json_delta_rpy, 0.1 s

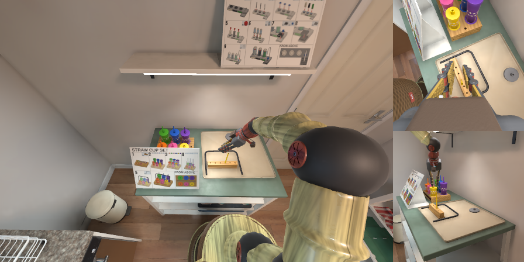R 530 24 229, 16 43 -89, 93 -36 0, 23. Base. Camera 54 191 916, 67 0 -74, 1 -100 0

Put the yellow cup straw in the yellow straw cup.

{"arm": {"position": {"x": -3.2, "y": -14.3, "z": -7.2}}}
